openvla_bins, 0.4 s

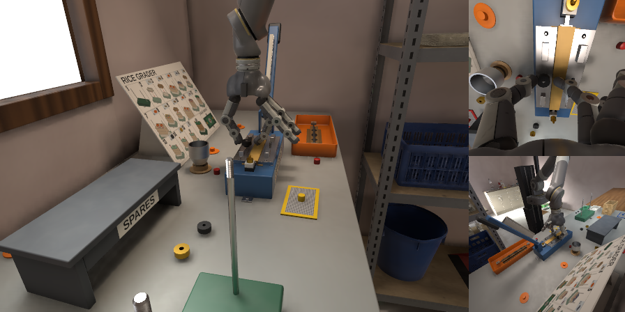R 40 -52 779, 3 92 39, 97 6 -22, 30, tips 0 -30 177, 30 125 157, 0 23 178, -30 122 159. Base. Camera 356, -4 -92 -39

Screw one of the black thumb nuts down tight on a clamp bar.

109 121 146 128 128 128 28 128 129 128 128 128 128 128 128 128 128 128 128 128 128 128
